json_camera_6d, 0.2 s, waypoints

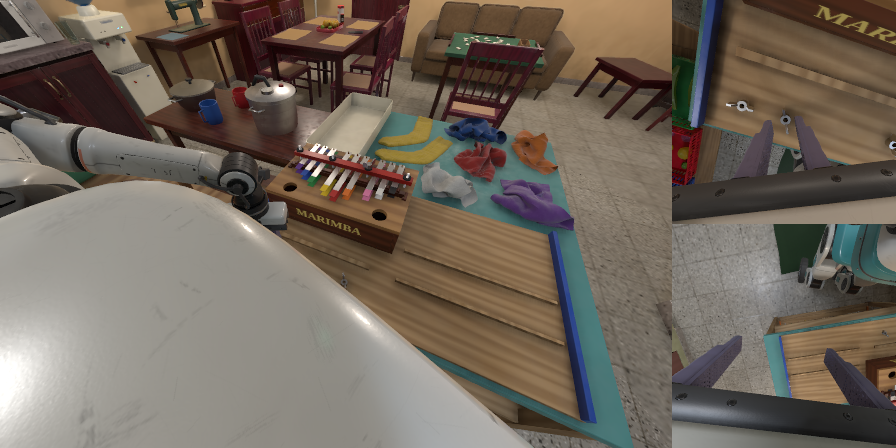R 393 144 -3, 0 62 78, -74 -52 41, 128. L -174 72 606, 0 62 78, 100 -2 2, 34. Base. Head 42 52. Camera 583, 0 -62 -78
{"right": {"position": [0.393, 0.144, -0.003], "rotation": [-0.668, 0.584, -0.461, -0.744, -0.524, 0.415], "gripper": 0.128}, "left": {"position": [-0.174, 0.072, 0.606], "rotation": [-0.033, -0.783, 0.621, 0.999, -0.024, 0.022], "gripper": 0.034}, "base": [0.000, 0.000, 0.000], "head": [0.732, 0.901]}

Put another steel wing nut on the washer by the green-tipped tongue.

{"right": {"position": [0.393, 0.143, -0.002], "rotation": [-0.668, 0.583, -0.462, -0.744, -0.524, 0.415], "gripper": 0.128}, "left": {"position": [-0.172, 0.089, 0.626], "rotation": [-0.042, -0.781, 0.624, 0.999, -0.031, 0.029], "gripper": 0.034}, "base": [0.000, 0.000, 0.000], "head": [0.730, 0.901]}
